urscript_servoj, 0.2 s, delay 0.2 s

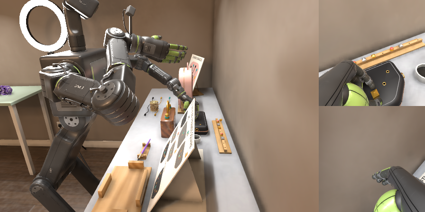R joints 86 38 -51 142 -135 88 -8, 412 -19 508, 45 89 -2, 82 -43 -38, 96, tips 15 -12 123, 21 106 124, 4 106 125, -13 107 122, -28 104 102. L joints 65 70 -92 103 59 -26 56, 493 280 70, 1 -38 -92, -100 -1 0, 12, tips 17 -27 124, 15 -64 125, 6 -45 62, -10 -43 56, -22 -42 51. Torso joints 458. Base. Camera 476 -870 577, -14 93 -35, 99 13 -5
servoj([1.4939, 0.6573, -0.8839, 2.4797, -2.3641, 1.5392, -0.1412]) # right
rq_move(0) # right
set_thumb([0.015, -0.012, 0.123]) # right
set_index([0.021, 0.106, 0.124]) # right
set_middle([0.004, 0.106, 0.125]) # right
set_ring([-0.013, 0.107, 0.122]) # right
set_little([-0.028, 0.104, 0.102]) # right
servoj([1.1416, 1.2181, -1.6085, 1.7975, 1.0349, -0.4574, 0.9807]) # left
rq_move(222) # left
set_thumb([0.017, -0.027, 0.124]) # left
set_index([0.015, -0.064, 0.125]) # left
set_middle([0.006, -0.045, 0.062]) # left
set_ring([-0.010, -0.043, 0.056]) # left
set_little([-0.022, -0.042, 0.051]) # left
set_torso([0.458])
set_base([0.000, 0.000, 0.0000])

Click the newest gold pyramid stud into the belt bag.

servoj([1.1637, 1.2384, -1.5990, 1.8245, 1.0659, -0.4843, 0.9618]) # left
rq_move(228) # left
set_thumb([0.015, -0.029, 0.124]) # left
set_middle([0.006, -0.044, 0.070]) # left
set_ring([-0.010, -0.040, 0.061]) # left
set_little([-0.022, -0.040, 0.056]) # left
set_base([0.000, 0.000, -0.0004])
